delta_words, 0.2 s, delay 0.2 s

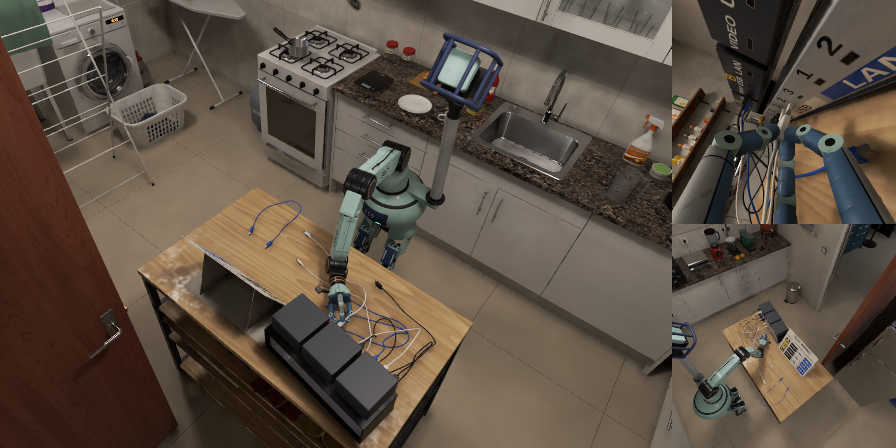R 116 1498 947, 10 3 -99, 8 100 4, 3, tips 0 -14 146, 7 5 145, -3 6 143. Base. Camera 1574, 4 72 69, 100 -6 0

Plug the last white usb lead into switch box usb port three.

R right 1 down 1 near 3 tipaway 0t500517491i481488486m513489490 B500500500
